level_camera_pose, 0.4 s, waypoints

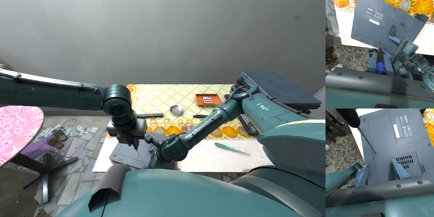R -67 534 200, -55 82 15, 25 -1 97, 66. L -109 382 202, -1 100 0, 99 1 -11, 17. Base. Head -20 45. Camera 573, 0 71 71, 100 0 0
R483633300445582515525499597066 L473596300499600500599501489017 B500500500 E500500

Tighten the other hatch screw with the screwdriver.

R483634300445582516526498597066 L473596301500600501564500577000
